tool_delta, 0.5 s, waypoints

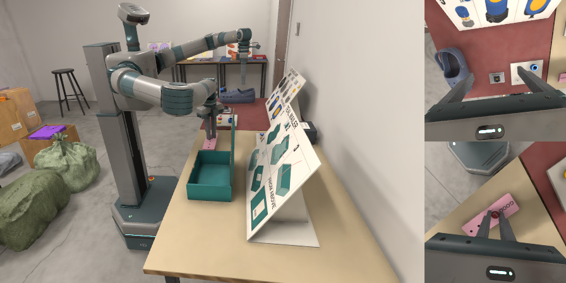R -23 524 1060, 0 100 0, 79 0 61, 22. L 182 337 1471, 0 100 0, -10 0 -99, 128. Base. Camera 1367, -2 46 89, 100 4 0

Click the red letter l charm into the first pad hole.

R500499499500500500515 L500500500
